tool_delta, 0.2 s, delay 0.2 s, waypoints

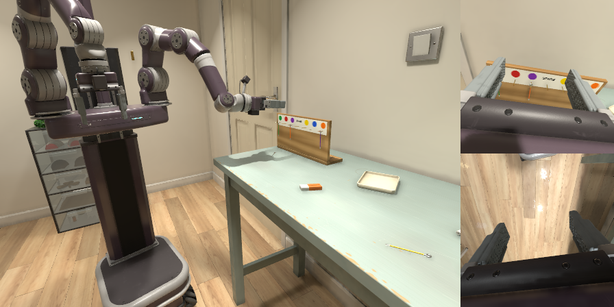R -368 75 681, 0 100 0, 80 0 60, 94. L 176 94 978, 91 11 41, 41 0 -91, 94. Base. Camera 322, -2 29 96, 100 6 0

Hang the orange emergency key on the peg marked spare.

R500500540500500500500 L460500505 B500500500
